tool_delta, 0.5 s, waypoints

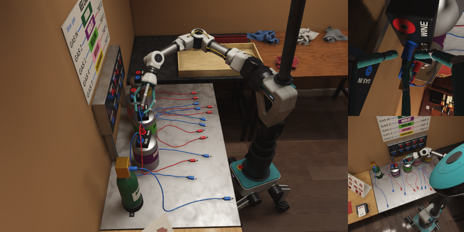R -194 930 979, -27 58 -77, 91 -12 -40, 35, tips 0 -25 199, 20 13 199, -20 12 199. Base. Camera 1181, -2 70 71, 100 2 0

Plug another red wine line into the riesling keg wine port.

R523543436497514512502t500499500i502500501m499501501
